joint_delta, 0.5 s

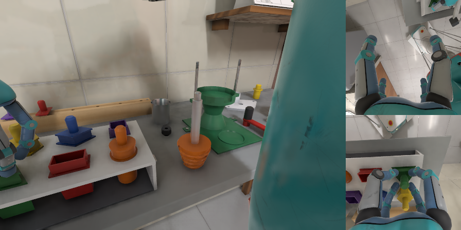R joints 88 39 -82 106 89 -79 75, 410 -82 100, 1 2 -100, 99 16 2, 32, tips 0 -23 123, 23 0 123, 0 23 123, -22 0 123. L joints 98 50 -56 104 -70 108 -10, 395 140 329, 0 0 -100, 0 -100 0, 126, tips 0 73 123, 73 0 123, 0 -73 123, -73 0 123. Torso joints 400. Base. Head -56 25. Camera 129 -76 245, 50 -75 -43, -83 -56 0

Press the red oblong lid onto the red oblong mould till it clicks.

R547568556532579443475501t500500500i500500500m500500500r499500500 B500500500
